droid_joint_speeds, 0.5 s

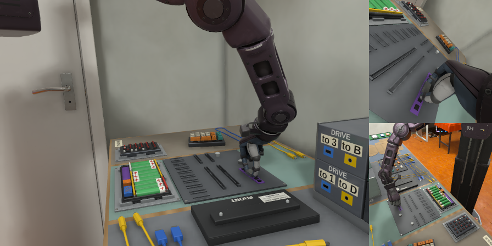R joints 60 48 -120 49 -5 36 67, 470 -324 17, 0 0 -100, 54 84 0, 18, tips 13 14 105, 13 53 106, 6 37 62, -8 34 55, -18 33 50. Torso joints 812. Base. Camera -119 -626 290, 73 64 -22, 65 -76 -5

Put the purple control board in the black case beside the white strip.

[0.18, 0.14, -0.11, 0.34, -0.09, -0.16, 0.11, 0.98, 0.002, 0.019, -0.005, 0.002, -0.016, -0.006, 0.000, 0.000, -0.009, 0.000, -0.001, -0.009, 0.001, 0.000, -0.008, 0.000, 0.000, 0.000, 0.000]
